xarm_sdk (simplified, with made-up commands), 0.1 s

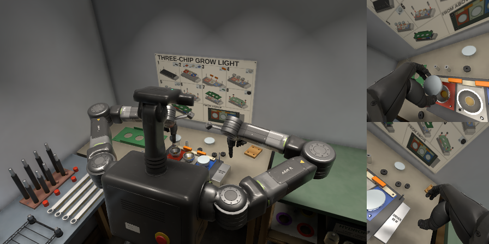R 483 -131 152, 0 0 -100, 100 -3 0, 66, tips 15 6 124, 24 87 126, 6 87 126, -10 40 66, -21 39 60. L 495 177 148, 1 0 -100, -88 -48 -1, 53, tips 15 -12 124, 24 -81 126, 6 -79 125, -10 -42 57, -22 -42 51. Base. Camera -409 -324 896, 76 37 -54, 39 -92 -7
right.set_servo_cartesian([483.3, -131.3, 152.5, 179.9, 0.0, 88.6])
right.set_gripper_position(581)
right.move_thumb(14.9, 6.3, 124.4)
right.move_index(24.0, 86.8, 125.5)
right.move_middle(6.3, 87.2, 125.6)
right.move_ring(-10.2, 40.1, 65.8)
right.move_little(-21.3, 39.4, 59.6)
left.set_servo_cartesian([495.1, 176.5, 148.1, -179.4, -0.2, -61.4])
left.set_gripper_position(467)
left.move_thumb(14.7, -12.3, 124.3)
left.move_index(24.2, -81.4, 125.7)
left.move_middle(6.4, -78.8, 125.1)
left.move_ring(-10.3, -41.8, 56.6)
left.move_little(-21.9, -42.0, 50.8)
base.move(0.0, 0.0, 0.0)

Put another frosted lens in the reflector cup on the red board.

right.set_servo_cartesian([484.2, -131.6, 152.5, 179.9, 0.1, 88.6])
right.set_gripper_position(582)
right.move_thumb(14.7, 6.5, 124.4)
right.move_index(24.0, 87.0, 125.5)
right.move_middle(6.3, 87.4, 125.6)
right.move_ring(-10.3, 40.3, 65.4)
right.move_little(-20.9, 39.5, 59.6)
left.set_servo_cartesian([482.6, 170.8, 109.9, -179.9, 0.0, -61.4])
left.set_gripper_position(335)
left.move_thumb(16.0, -23.4, 123.4)
left.move_index(23.5, -75.8, 125.3)
left.move_middle(6.4, -74.8, 124.3)
left.move_ring(-10.2, -42.6, 55.7)
left.move_little(-21.5, -42.0, 50.6)
